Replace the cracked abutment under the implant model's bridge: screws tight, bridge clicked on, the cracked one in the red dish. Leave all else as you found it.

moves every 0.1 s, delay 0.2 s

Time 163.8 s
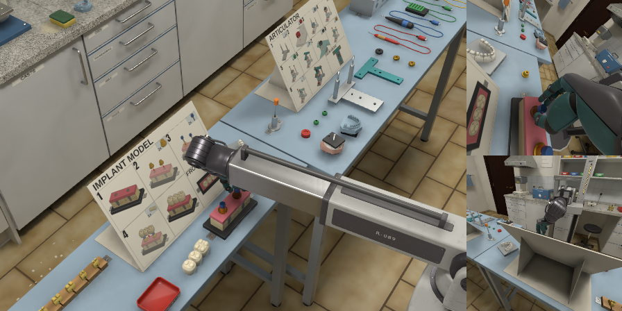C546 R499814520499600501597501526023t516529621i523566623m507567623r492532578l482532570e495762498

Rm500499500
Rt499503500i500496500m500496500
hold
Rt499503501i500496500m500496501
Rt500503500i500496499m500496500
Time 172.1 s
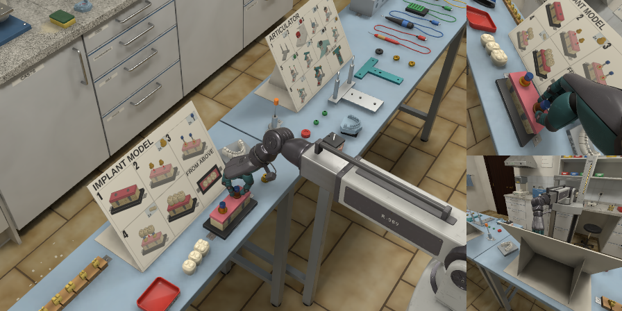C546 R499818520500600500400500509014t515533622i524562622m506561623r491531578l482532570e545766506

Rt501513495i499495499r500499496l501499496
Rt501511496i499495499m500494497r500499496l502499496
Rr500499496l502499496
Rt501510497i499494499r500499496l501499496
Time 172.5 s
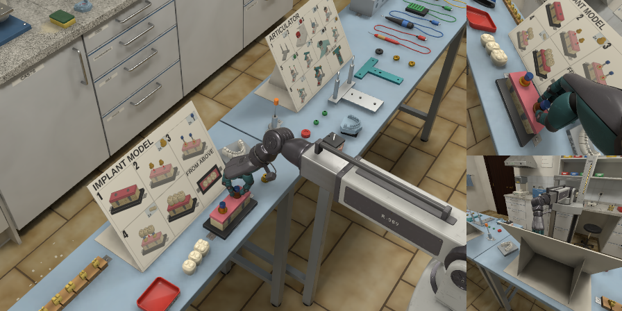C546 R499818520500600500400500509012t515535621i524562623m506561623r492530576l483532567e545766506

Rr500499496l501499496
Rm499493497r500499496l501499496
R499498501r500499496l501500497
R500494501r500499496l500500498
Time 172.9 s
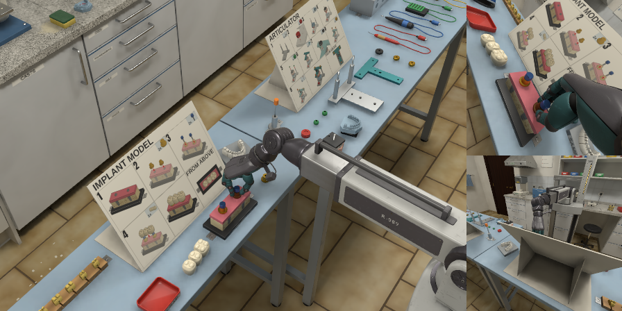C546 R499818520500600500400500509012t515534621i524562623m506561622r492529571l484530562e545766506

R500489501t501512496r500499496l500501498
R500485501
R499479499t502513496i499493499r500500497l500501499
R497471496
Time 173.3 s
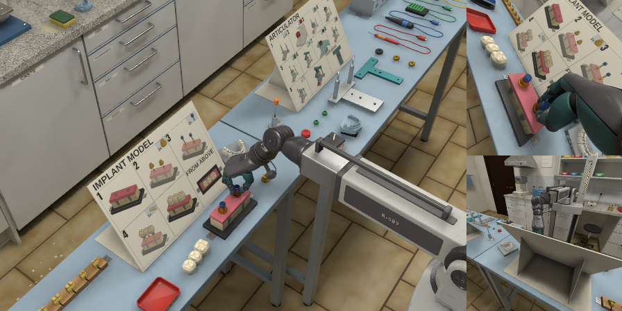C546 R499814520500600500400500509011t515535621i524561623m506559622r492528567l484530558e545762506

R490474486
R479485471t502512496i499494499m500495499r500501498
R472495461
R470500457r500501498
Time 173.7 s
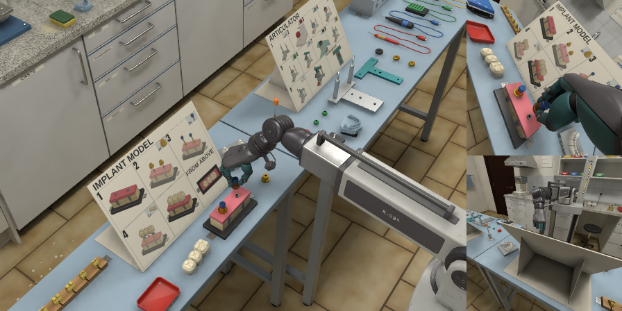C546 R496804516500600500400500509010t515535622i524561623m506559622r492528566l483531557e541754500

R470502457t502514495i499493498m500495498r500500497
R470502457t502515494i498492498m500494497
R470501457t502517494i498491498m500493497
R470501457l501500500
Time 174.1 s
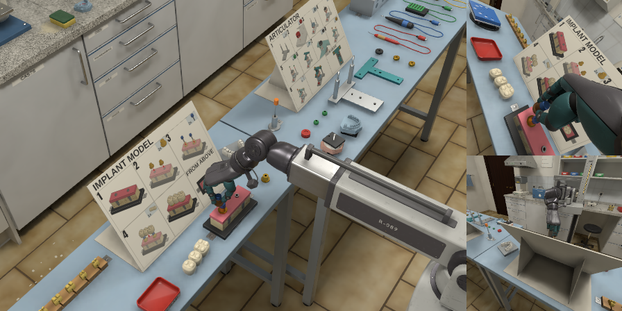C546 R483804497501600500400501509010t515535622i524562623m506559622r492529564l483531557e530754484

R470501457i498490498
R471501457t502517493
R471501457
R470502458
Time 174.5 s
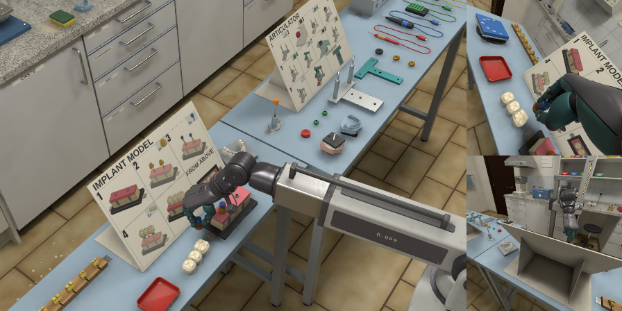C546 R470804477501600500400501509010t515535622i524561623m506559622r492528564l483531556e519755468

R470502458
R471501458
R472506460t502514495i499492498m500495498l500500501
R474517463t501512495i499493498m500496498
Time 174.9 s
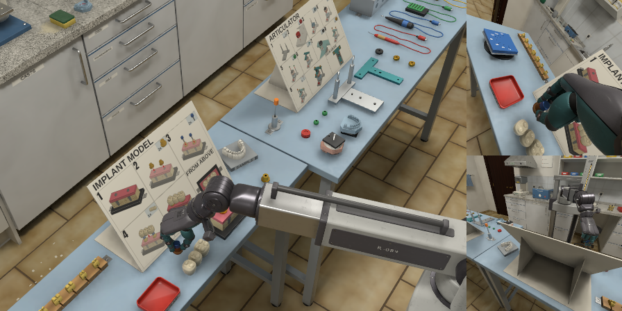C546 R457805458501600500400501509010t515535622i524561623m506559622r493528564l483531556e507755452

R481526473t502514494i499492498m500495498
R490529486t502516494i498491498m500494498
R497526495t502517493m500493497
R499518500
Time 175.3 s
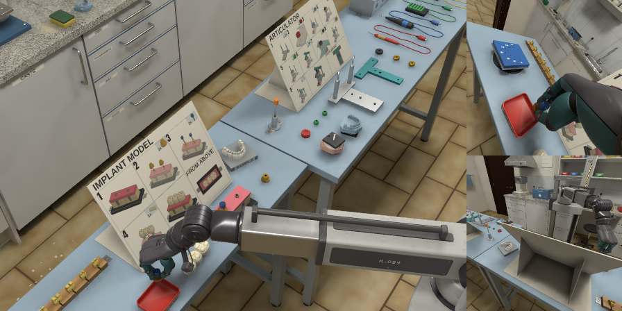C546 R447814444501600500400501509010t515535622i524561623m506559622r492528564l483531556e499764442

R500510501500501500500t502514495i498492498m500495498
R500504501t502511496i499494498m500496498
hold
hold
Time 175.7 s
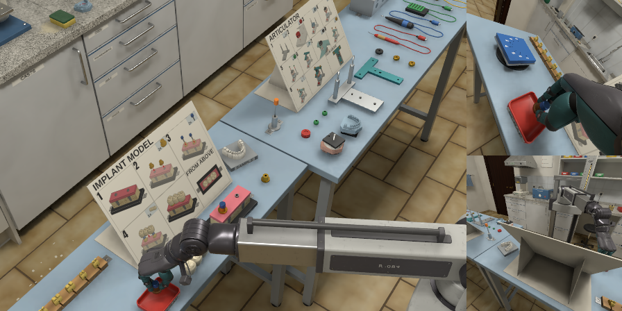C546 R446821443500600500400500509010t515535622i524561623m506559622r492528564l483531556e499768441

hold
R500503502
R500507502
R500514501
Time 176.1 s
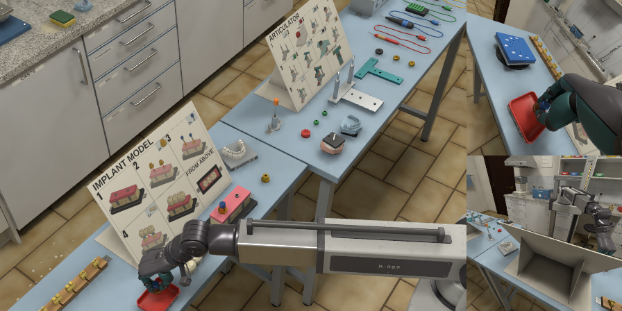C546 R446821443500600500400500509010t515535622i524561623m506559622r492528564l483531556e498769442

R499519501
R499518501
R500515501
R500510501
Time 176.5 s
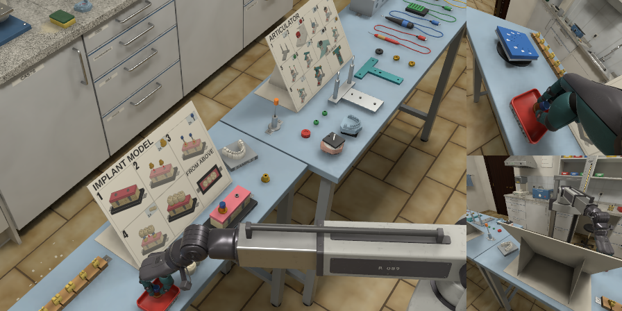C546 R446828443501600500400501509010t515535622i524561623m506559622r492528564l483531556e498775442

R500507501
hold
hold
Rt501510497i499495499m500497499r499500499
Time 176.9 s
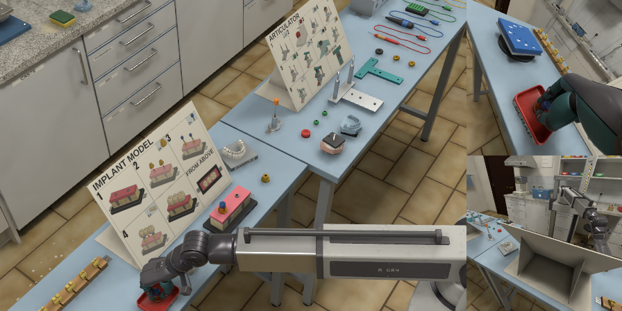C546 R446832443500600500400500509010t515535622i524561623m506559622r492528564l483531556e498778442

Rt500503499i500498500m500499500r500500499
Rt500499500i500501500m500501500r501500500l501500500
Rr501500500l501500500
Ri500501500m500502500l499500500
